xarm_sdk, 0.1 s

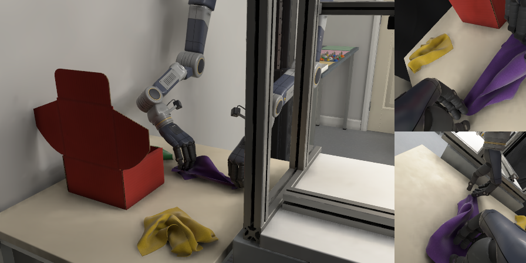R 478 -77 18, 1 6 -100, 14 99 6, 16, tips 15 31 125, 21 62 126, 4 63 126, -13 61 122, -28 63 109. L 497 128 17, -8 1 -100, -96 26 8, 8, tips 15 -36 124, 21 -59 126, 4 -58 125, -13 -59 122, -28 -61 109. Base. Camera 1452 559 549, -81 -49 -34, -51 86 -3
right.set_servo_cartesian([477.9, -77.2, 18.2, 176.4, 0.0, 172.2])
right.set_gripper_position(142)
right.move_thumb(14.6, 31.4, 125.0)
right.move_index(20.9, 61.7, 126.2)
right.move_middle(3.6, 63.2, 126.0)
right.move_ring(-12.6, 60.8, 121.8)
right.move_little(-28.0, 62.8, 109.4)
left.set_servo_cartesian([497.0, 127.9, 16.9, 175.4, -0.6, -104.9])
left.set_gripper_position(70)
left.move_thumb(14.8, -35.5, 124.2)
left.move_index(21.4, -58.8, 125.8)
left.move_middle(4.0, -58.0, 124.8)
left.move_ring(-12.7, -59.2, 121.6)
left.move_little(-27.9, -61.2, 109.4)
base.move(0.0, 0.0, 0.0)

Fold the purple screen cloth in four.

right.set_servo_cartesian([477.1, -78.5, 15.1, 176.8, -0.2, 172.1])
right.set_gripper_position(104)
right.move_thumb(14.7, 32.5, 124.9)
right.move_index(20.9, 59.7, 125.2)
right.move_middle(4.6, 59.0, 125.1)
right.move_ring(-12.6, 61.2, 121.8)
right.move_little(-27.9, 63.5, 109.4)
left.set_servo_cartesian([496.3, 130.5, 13.6, 175.0, -0.1, -104.5])
left.set_gripper_position(78)
left.move_thumb(14.8, -35.1, 124.3)
left.move_index(21.0, -60.6, 126.3)
left.move_middle(4.0, -58.2, 124.8)
left.move_little(-27.7, -61.9, 109.4)
base.move(-0.2, 0.1, 0.0)
